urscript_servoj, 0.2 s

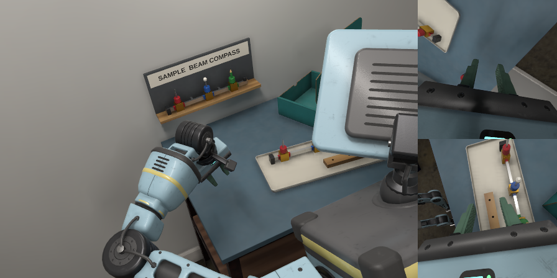R joints 115 58 -75 96 -67 71 -45, 562 -233 133, 12 61 -79, 98 -17 1, 48. L joints 119 44 -73 99 -91 87 -111, 571 188 147, 20 -24 -95, -21 93 -29, 35. Torso joints 334. Base. Camera -177 389 898, 76 -20 -62, -38 -91 -17
servoj([2.0064, 1.0087, -1.3133, 1.6688, -1.1682, 1.2353, -0.7937]) # right
rq_move(144) # right
servoj([2.0822, 0.7725, -1.2725, 1.7326, -1.5825, 1.5182, -1.9423]) # left
rq_move(173) # left
set_torso([0.334])
set_base([0.000, 0.000, 0.0000])

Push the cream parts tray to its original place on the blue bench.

halt
